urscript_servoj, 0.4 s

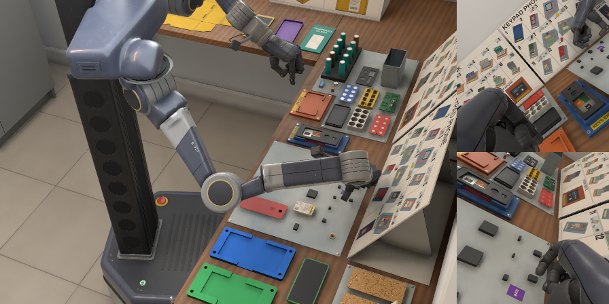R joints 40 59 -55 57 81 -84 -56, 571 -224 787, -12 7 -99, 45 89 1, 26, tips 16 18 107, 17 75 108, 6 43 74, -10 40 66, -22 39 60. L joints 71 70 -103 136 27 -55 51, 409 115 876, 28 -14 -95, -85 42 -32, 0, tips 21 -44 81, 17 -48 125, 6 -44 74, -10 -40 66, -22 -38 59. Torso joints 478. Base. Camera 439 -1351 1992, -11 72 -69, 99 10 -6
servoj([0.6930, 1.0275, -0.9513, 1.0021, 1.4051, -1.4643, -0.9778]) # right
rq_move(186) # right
set_thumb([0.016, 0.018, 0.107]) # right
set_index([0.017, 0.075, 0.108]) # right
set_middle([0.006, 0.043, 0.074]) # right
set_ring([-0.010, 0.040, 0.066]) # right
set_little([-0.022, 0.039, 0.060]) # right
servoj([1.2417, 1.2213, -1.7995, 2.3713, 0.4657, -0.9580, 0.8929]) # left
rq_move(255) # left
set_thumb([0.021, -0.044, 0.081]) # left
set_index([0.017, -0.048, 0.125]) # left
set_middle([0.006, -0.044, 0.074]) # left
set_ring([-0.010, -0.040, 0.066]) # left
set_little([-0.022, -0.038, 0.059]) # left
set_torso([0.478])
set_base([0.000, 0.000, 0.0000])

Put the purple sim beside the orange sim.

rq_move(209) # right
set_thumb([0.016, 0.022, 0.106]) # right
set_index([0.017, 0.067, 0.107]) # right
set_middle([0.006, 0.043, 0.073]) # right
set_little([-0.021, 0.039, 0.059]) # right
set_thumb([0.021, -0.045, 0.081]) # left
set_middle([0.006, -0.043, 0.074]) # left
set_ring([-0.010, -0.040, 0.067]) # left
